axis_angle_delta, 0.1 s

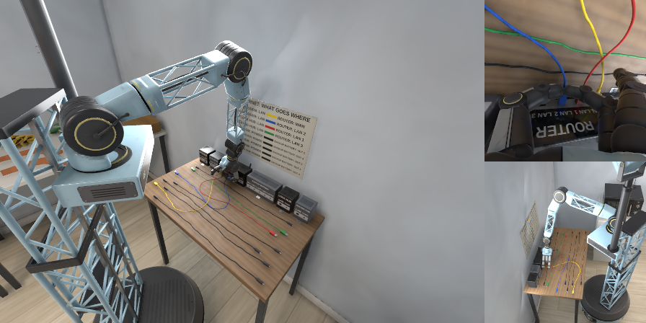R 521 420 38, -10 20 -97, -66 72 22, 0, tips 0 -14 158, 30 95 176, 0 8 160, -30 95 176. Base. Camera 322 -640 881, 22 81 -55, 97 -23 5

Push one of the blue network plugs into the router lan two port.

position: 0.6 0.5 0.0; rotation: 0.90 -0.22 0.38 0.5; thumb: 0.0 0.5 -0.3; index: 0.0 0.0 0.0; middle: 0.0 -0.8 -0.5; ring: 0.0 0.0 0.0
base: 0.0 0.0 0.0
